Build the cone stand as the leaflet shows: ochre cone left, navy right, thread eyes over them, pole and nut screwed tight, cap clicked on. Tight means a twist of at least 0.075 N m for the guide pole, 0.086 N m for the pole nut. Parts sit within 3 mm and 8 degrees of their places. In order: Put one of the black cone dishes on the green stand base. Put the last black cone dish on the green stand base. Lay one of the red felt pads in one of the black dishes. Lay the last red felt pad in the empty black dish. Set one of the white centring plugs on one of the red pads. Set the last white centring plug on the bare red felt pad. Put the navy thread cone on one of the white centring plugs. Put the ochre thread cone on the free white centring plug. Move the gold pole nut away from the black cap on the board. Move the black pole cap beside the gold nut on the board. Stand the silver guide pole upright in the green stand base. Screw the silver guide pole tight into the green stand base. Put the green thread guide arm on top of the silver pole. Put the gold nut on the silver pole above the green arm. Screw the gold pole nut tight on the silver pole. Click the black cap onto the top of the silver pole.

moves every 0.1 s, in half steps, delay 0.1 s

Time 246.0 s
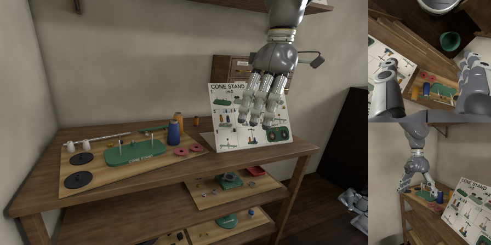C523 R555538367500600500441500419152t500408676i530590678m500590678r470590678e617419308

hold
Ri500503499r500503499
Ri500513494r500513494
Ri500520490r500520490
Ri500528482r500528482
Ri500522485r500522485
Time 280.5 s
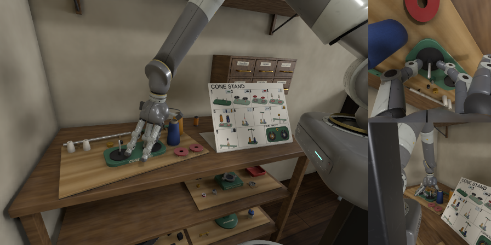C523 R470586402487599506470502405033t500471676i530622659m500527678r470622659e538442375

R506412500
R513396502499498498500t500495500i500502498m500505500r500502498
R531392504499494496500t500487500i500501499m500513500r500501499
R551404506498490494500t500482500m500518500
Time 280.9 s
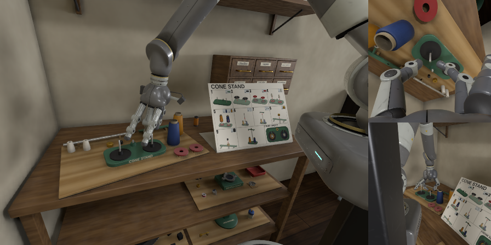C523 R471568403487599506470502405035t500470676i530625657m500528678r470625657e547433370

R577438509497486492500
R599476510495482491500m500508500
R610506512494480489500
R610524510495480487500
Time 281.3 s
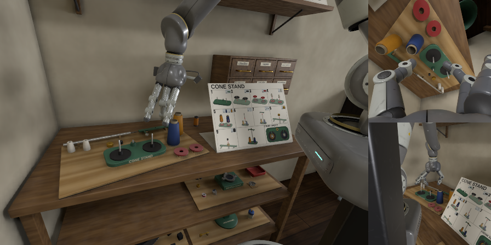C523 R487554404490599503481502402067t500454676i530625657m500545678r470625657e562424367

R594542509498482488500
R577552507499486492500
R554554504498492494500
R535550503498494494500
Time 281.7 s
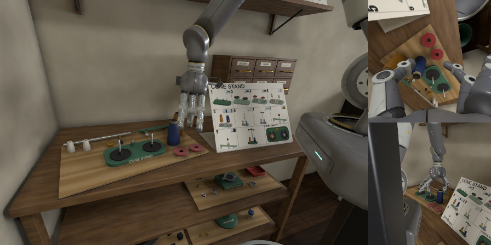C523 R508562406497600501494501400069t500453676i530625657m500545678r470625657e568422368

R520550503
R513550502499498498500
R511546500
R506542500502498499500
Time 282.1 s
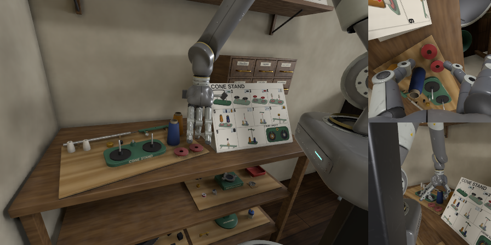C523 R514574407500600499497499400069t500453676i530625657m500545678r470625657e564426374

R502534499
R500522500
R500514500
R502510499
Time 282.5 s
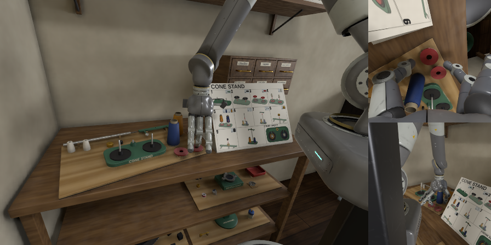C523 R514581407500600500498500400069t500453676i530625657m500545678r470625657e561430378

R502506499
hold
hold
hold
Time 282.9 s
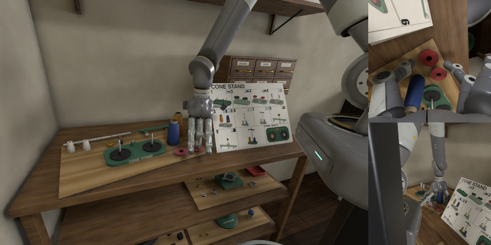C523 R515583407500600500498500400069t500453676i530625657m500545678r470625657e560430378

hold
R500518500e485508505
R500534500t500504500m500496500e475518513
R497538499t500505500m500495500e476520515
R500530500e481518513
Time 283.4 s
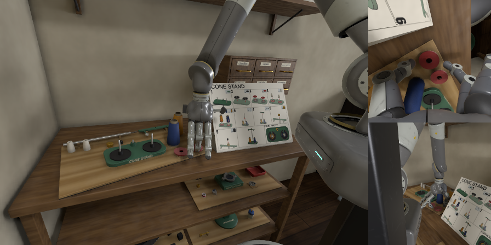C523 R514588407500600500498500400067t500454676i530625657m500544678r470625657e557432380

R502516499t500505500m500495500e490510508
R500504500t500505500m500495500e499504503
R500500500t500505500m500495500
Rt500505500m500495500
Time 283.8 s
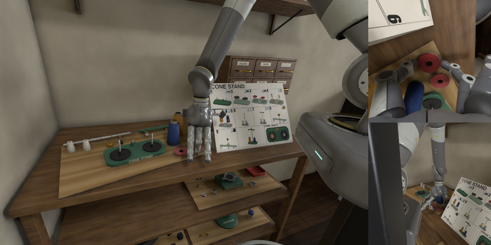C523 R515591407500600500498500400056t500459676i530625657m500538678r470625657e555435382

Rt500505500m500495500
Rt500502500i500499501m500497500
Rt500504499i500496504m500493498r500496504
Rt500506498i500493506m500489497r500493506
Ri500493506r500493506
Rt500508498i500492506m500489498r500492506
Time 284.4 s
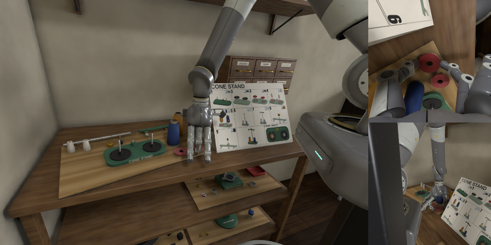C523 R515591407500600500498500400051t500461676i530622659m500535678r470622659e555435382

Ri500492506r500492506
Ri500492506r500492506
Ri500492505r500492505
Ri500492505r500492505
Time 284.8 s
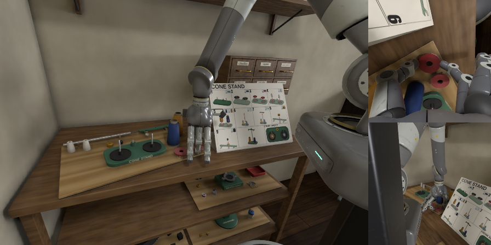C523 R515591407500600500498500400050t500462676i530613667m500535678r470613667e555435382

R500496500i500492505r500492505
R500472500i500492505r500492505
R497444499
R491418499
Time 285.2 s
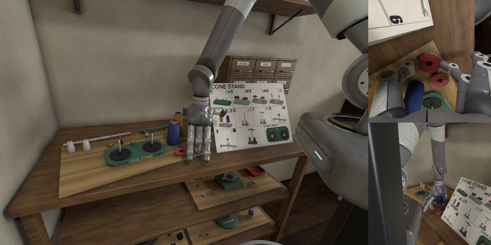C523 R514588407500600500498500400050t500462676i530603673m500535678r470604672e556433381

R482402498
R467398497
R447406495497498499500
R423434493497496499500
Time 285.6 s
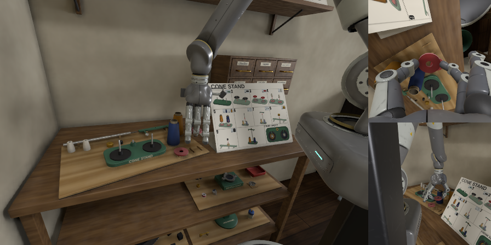C523 R510568406499600501498501400050t500462676i530600675m500535678r470600674e565424371

R402462492
R390486490500496500500
R390500490
R403514489500496500500
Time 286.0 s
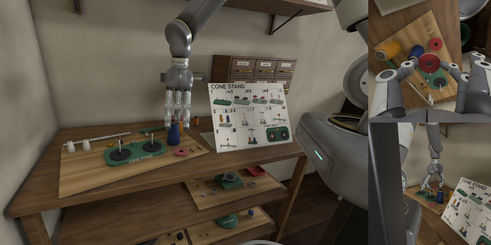C523 R491558404500600500501500400050t500462676i530600675m500535678r470600675e559426370

R421526492
R443534495501498502500
R463536496501498502500
R480538498
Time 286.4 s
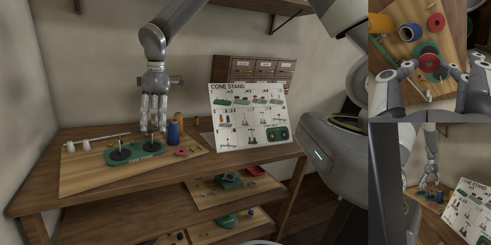C523 R473563402501600500503500400050t500462676i530600675m500535678r470600675e547435374

R489536500
R496530499
R498520501
R500514500
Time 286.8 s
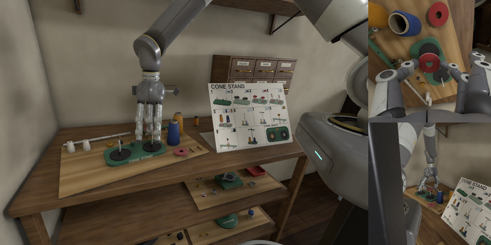C523 R470570402500600500504500400050t500462676i530600675m500535678r470600675e542440376

R500508500
R500504500
hold
hold
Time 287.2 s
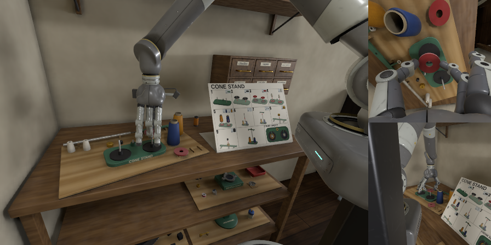C523 R469573402500600500504500400050t500462676i530600675m500535678r470600675e541441377

hold
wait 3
R502514499
R502528499
R500542500
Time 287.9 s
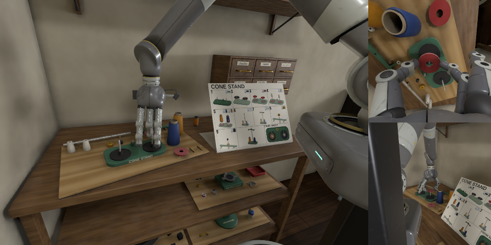C523 R470575402500600500504500400050t500462676i530600675m500535678r470600675e541441377

R500548500e478522503
R500544500
R500534500t500506499m500492498
R500518500t500502500m500497500
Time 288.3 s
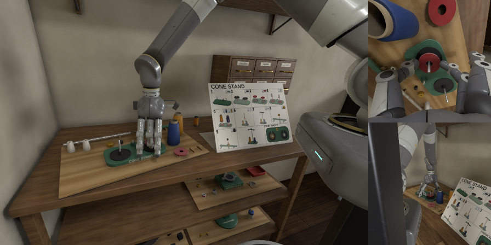C523 R470584402500600500504500400050t500462676i530600675m500535678r470600675e537446379

R502506499t500499500m500501500
Rt500498500m500502500
R500500500t500496500m500503500
Rt500495500m500504500
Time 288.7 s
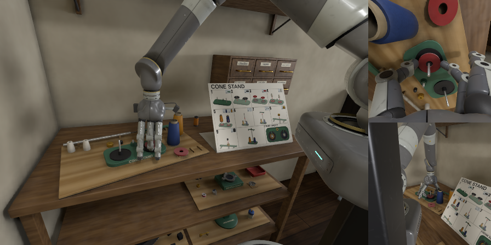C523 R470586402500600500504500400054t500460676i530600675m500537678r470600675e536447379

Rt500490500i500512492m500510500r500512493
Rt500492500i500518488r500518488
Ri500519487r500518488
Ri500515489r500513490
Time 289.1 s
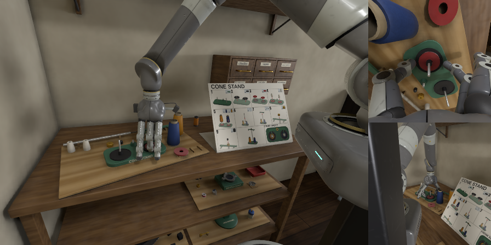C523 R470586402500600500504500400070t500452676i530612667m500546678r470612667e536447379

Ri500509493r500509493
Ri500505495r500506495
hold
R500494500i500501498
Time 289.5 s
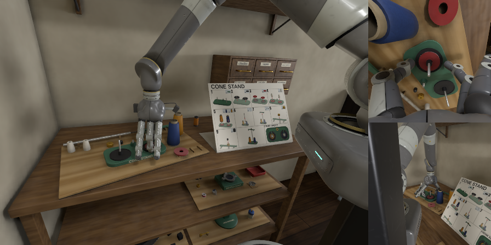C523 R470586402500600500504500400073t500451676i530622659m500547678r470623659e536447379

R500470500i500505496
R500440500i500505496
R502410499
R504390499i500503497
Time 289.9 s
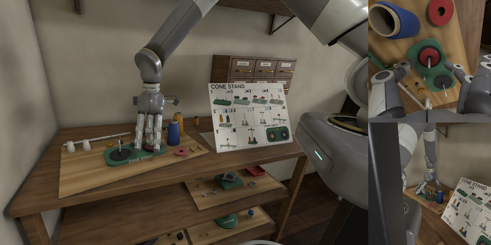C523 R470577402500600500504500400073t500451676i530623659m500547678r470624657e539444378

R506382500
R508380499499502498500
R510380499499504498500
R514382497499504498500t500501500m500499500
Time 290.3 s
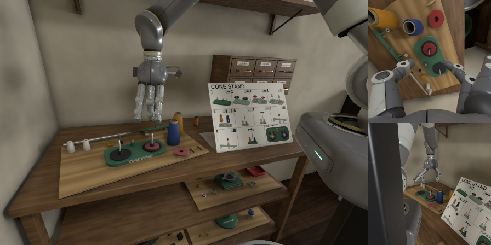C523 R471551402499600500503500400073t500451676i530625657m500547678r470624657e549432371

R520382497499506498500t500504500i500498502m500494500r500499501
R528382496499508498500t500501500i500500501m500499500r500500499
R540388494499512498500t500504500i500498501m500495500r500499500
R554402492499514498500t500499500i500500499m500501500r500501499
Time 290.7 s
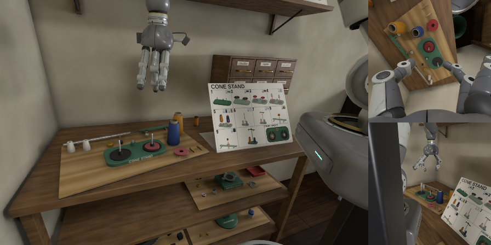C523 R477525401499600501498501400069t500452676i530625657m500544678r470623659e560423363

R573442489499518498500t500499500i500501499m500501500r500505496
R583492488497522499500t500499500i500503497r500505496
R565542492497518499500i500503497
R539574495499510498500i500505496m500501500
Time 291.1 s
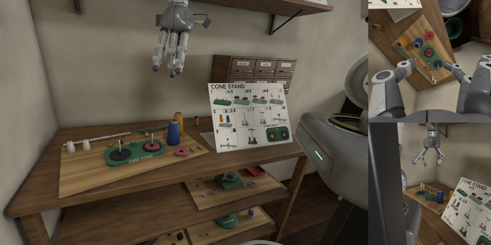C523 R492516399499600500484500401069t500452676i530621660m500545678r470625657e574416354

R521578499499506498500
R512564498i500505496
R510554499500502500500i500504497
R508552499i500502498
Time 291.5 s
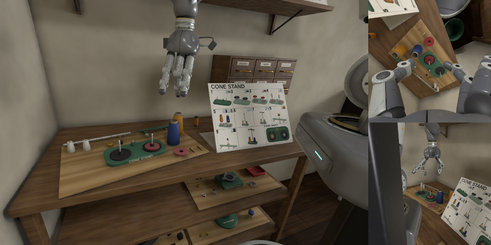C523 R497532398500600500480500402070t500452676i530624658m500545678r470623658e573417355

R506552500
R504552499500502500500
R504552499
R504552499
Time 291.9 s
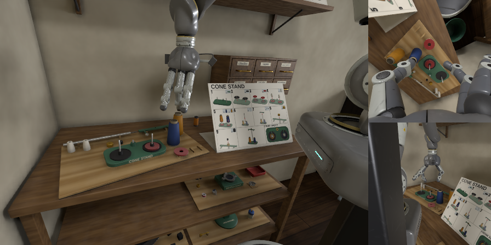C523 R498544398500600500479500402070t500452676i530623659m500545678r470623658e569419358

R502552499
R504552499
R504552499
R502552499
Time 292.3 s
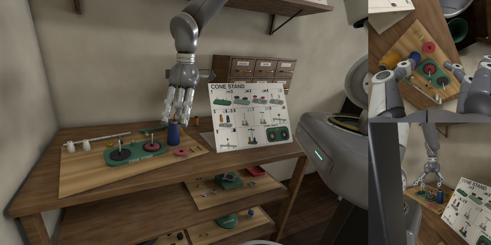C523 R499556398500600499478500402070t500452676i530623659m500545678r470623658e565421363

R502552499
R502552499
R503552501
R503552501
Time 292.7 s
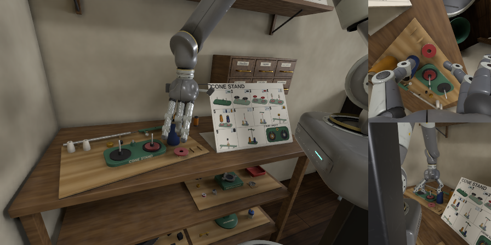C523 R499568398500600499479499402070t500452676i530623659m500545678r470623658e559425367

R500546500
R500542500
R500536500500502500500
R500532500
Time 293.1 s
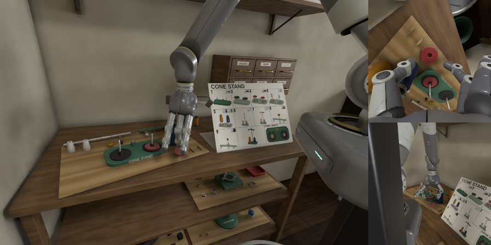C523 R499578398500600499478500402070t500452676i530623659m500545678r470623658e554430372

R500524500
R502516499
R502508499
hold
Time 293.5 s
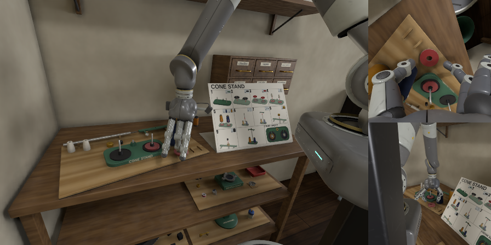C523 R499583398500600499478499403070t500452676i530623659m500545678r470623658e550433374

hold
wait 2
R499516498
R497534499t500504500i500502498m500496500
R497538499t500505500m500495500
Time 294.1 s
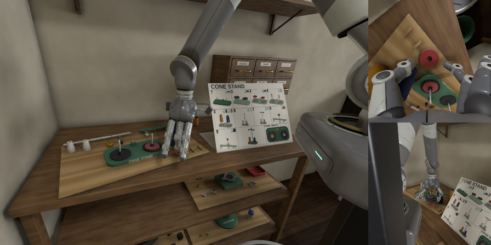C523 R499584398500600499478500403070t500452676i530623659m500545678r470623658e550433374

R500530500
R502518499t500505500m500495500
Rt500505500m500495500
Rt500505500m500495500
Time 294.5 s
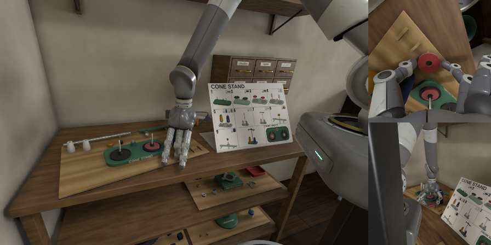C523 R499591398500600499478499403061t500457676i530622659m500541678r470623658e546437377

Rt500505500m500495500
Rt500505500m500495500
Rt500502500m500497500r500501499
Rt500504499i500500499m500492498r500499501
Rt500506498i500495504m500489497r500494505
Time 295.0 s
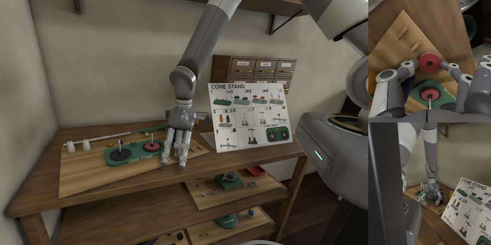C523 R499591398500600499478499403052t500461676i530622659m500537678r470623658e546437377

Ri500492506r500491507
Rt500508499i500493506m500489498r500491507
Ri500495503r500492506
Ri500498501r500492505
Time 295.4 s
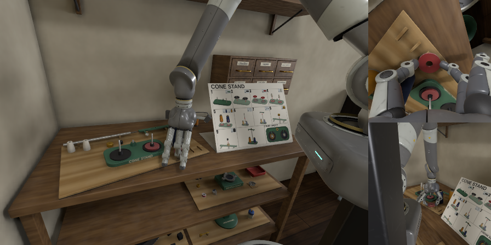C523 R499591398500600499478499403051t500461676i530611668m500535678r470615665e546437377

Ri500497502r500492505
Ri500493504r500493505
R500494500i500494504r500492505
R504470499i500496502r500495503
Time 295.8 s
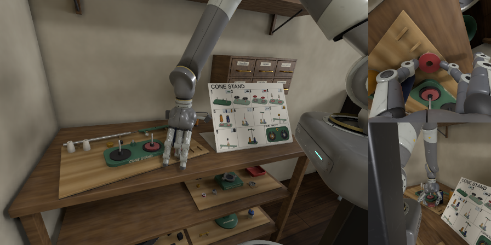C523 R499591398500600499478500403051t500462676i530607670m500536678r470607671e546437377

R514444493500504500500i500497502r500500499
R546438473501514502500i500498501r500501499
R569446455500522500500i500498501r500498501
R540446446497524499500i500499500r500495502
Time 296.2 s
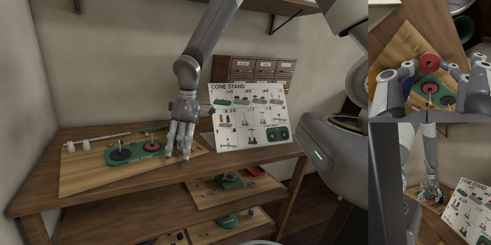C523 R503581395499600500473500404051t500462676i530602673m500536678r470603673e553430371

R492444446495520498500
R441444464494510496500i500498501r500497501
R403448483496500495500i500497501r500496502
R385458494497494497500
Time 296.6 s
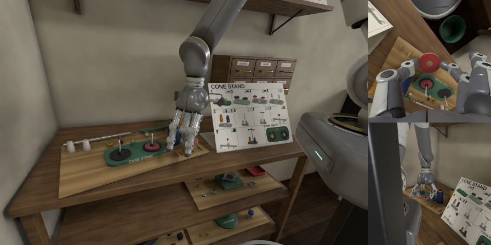C523 R503569385500600498460498408051t500462676i530601674m500536678r470598675e560423362

R380468496497494499500
R377480501500494500500i500496501
R377492505
R377504507503496501500
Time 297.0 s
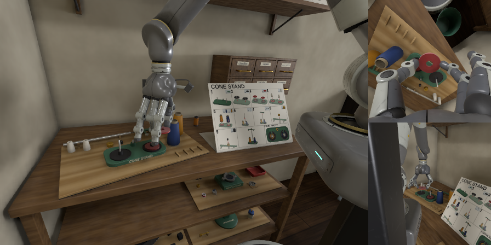C523 R478561384502600497464498407051t500462676i530597675m500536678r470595677e549429363

R382512509503494503500
R399520508504494505500
R418526508
R443532505503498503500
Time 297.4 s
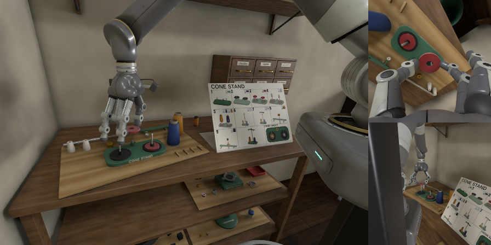C523 R452563385502600498467499405051t500462676i530594676m500536678r470594677e533442366

R463534502
R481530500
R492522501
R498516501
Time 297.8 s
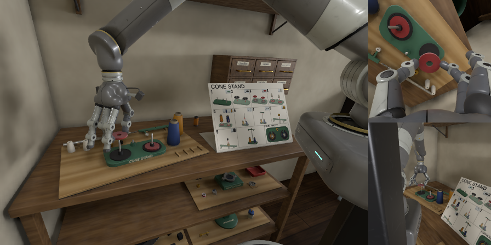C523 R443570386501600500468500405051t500462676i530594676m500536678r470594677e525451367

R501510502
R503504501
R502502499501500502500
hold
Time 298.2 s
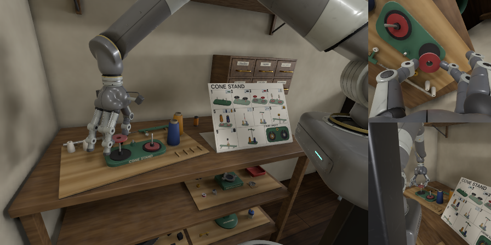C523 R443573386500600500468500405051t500462676i530594676m500536678r470594677e525452367

hold
hold
hold
hold
R500512500
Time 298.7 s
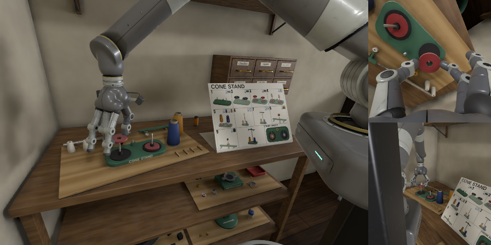C523 R443573386500600500468500405051t500462676i530594676m500536678r470594677e525452367

R501528502
R501542502
R500548500
R500544500
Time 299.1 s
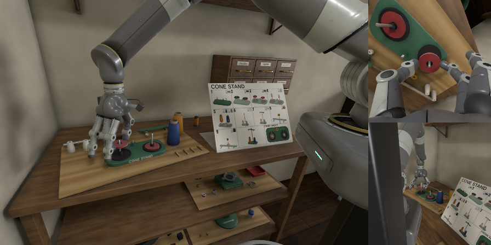C523 R443580386500600500468500405051t500462676i530594676m500536678r470594677e523454368

R500534500t500505499m500492499
R502520499t500502500m500497500
Rt500499500m500501500
R501500502t500498500m500502500
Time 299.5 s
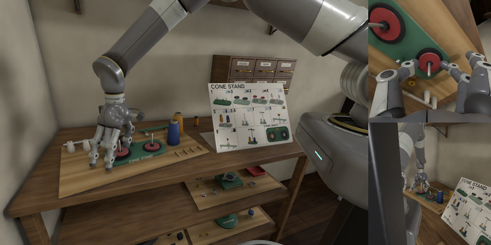C523 R443586386500600500468500405052t500461676i530594676m500536678r470594677e521458369

Rt500496500m500503500
Rt500495500m500504500
Rt500490500i500514493m500509500r500515492
Ri500517491r500522487
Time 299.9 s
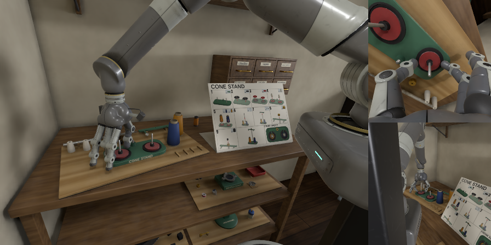C523 R443586387500600500468500405059t500458676i530594676m500540678r470595677e521458369

Ri500521488r500523486
Ri500515490r500516489
Ri500512491r500510492
Ri500509493r500505495
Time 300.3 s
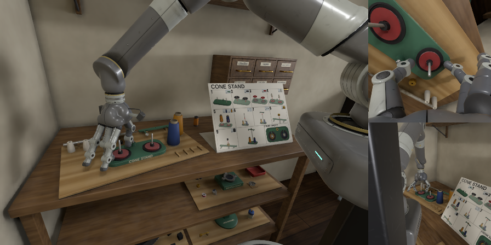C523 R443586387500600500468500405073t500450676i530616664m500547678r470620661e521458369

Ri500507495m500501500r500503497
R498496501r500505496
R486478503501502502500r500503497
R469458509503504508500t500504500m500496500r500504496
